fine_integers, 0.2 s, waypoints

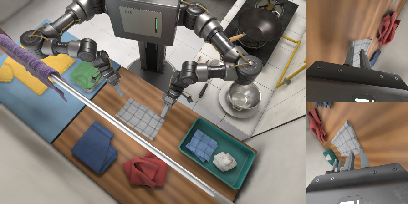R 468 -49 845, 44 51 -74, -48 -57 -67, 18. L 531 206 832, 67 -24 -70, 66 -23 71, 18. Base. Camera 841 224 1751, -37 -9 -93, -22 98 -1
46791,-4881,84454,-22834,8425,-3294,1772,53088,20597,83175,19803,14101,5847,1799,0,0,0

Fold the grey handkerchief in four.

47164,-6387,86340,-22847,8431,-3287,1772,52792,20545,84360,19811,14114,5844,1799,9,0,-1
